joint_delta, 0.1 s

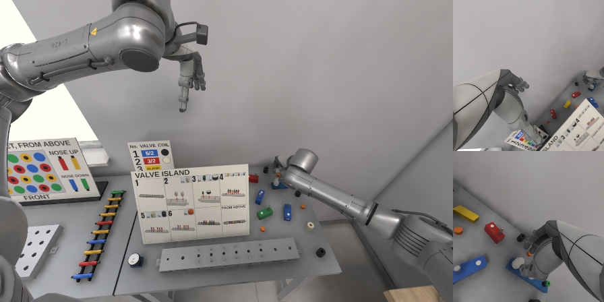R joints 45 33 -63 84 29 -53 49, 723 -119 92, 0 0 -100, 95 30 0, 34, tips 14 25 134, 26 76 135, 6 75 135, -11 44 71. L joints 78 66 -46 133 73 -99 79, 570 185 539, 0 0 -100, -100 0 0, 104, tips 9 10 133, 25 -112 135, 6 -113 135, -11 -113 131. Torso joints 914. Base. Head 11 43. Camera 138 16 768, 71 13 -69, 18 -98 0

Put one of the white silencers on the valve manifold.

R497496499489497509498501t500500500i500499500m500500500r499500501
